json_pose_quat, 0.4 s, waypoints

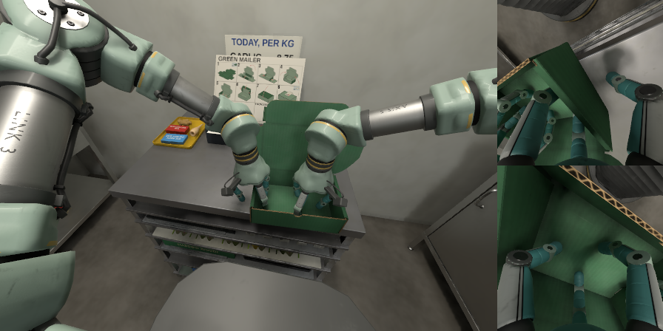R 460 -79 867, 1 0 -100, -6 100 0, 61, tips 0 -39 147, 33 20 146, -34 17 147. L 448 54 877, 2 -23 -97, -5 97 -23, 43, tips 0 52 147, 14 -12 150, -13 -12 150. Base. Head 11 41. Camera 105 16 1304, 73 15 -66, 20 -98 0
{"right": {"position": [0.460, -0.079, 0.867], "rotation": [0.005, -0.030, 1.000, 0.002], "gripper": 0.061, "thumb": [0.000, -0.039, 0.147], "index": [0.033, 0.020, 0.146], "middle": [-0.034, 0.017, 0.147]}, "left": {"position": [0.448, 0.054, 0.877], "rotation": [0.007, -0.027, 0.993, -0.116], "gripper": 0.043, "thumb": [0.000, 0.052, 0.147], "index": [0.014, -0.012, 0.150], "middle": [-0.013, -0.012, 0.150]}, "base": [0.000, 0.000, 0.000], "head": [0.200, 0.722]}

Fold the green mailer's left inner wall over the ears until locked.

{"right": {"position": [0.457, -0.081, 0.854], "rotation": [-0.002, -0.029, 1.000, -0.001], "gripper": 0.064, "thumb": [0.000, -0.038, 0.147], "index": [0.039, 0.023, 0.147], "middle": [-0.033, 0.014, 0.147]}, "left": {"position": [0.449, 0.057, 0.873], "rotation": [0.005, -0.028, 0.992, -0.120], "gripper": 0.018, "thumb": [0.000, 0.039, 0.145], "index": [-0.007, 0.004, 0.136], "middle": [0.009, 0.005, 0.135]}}
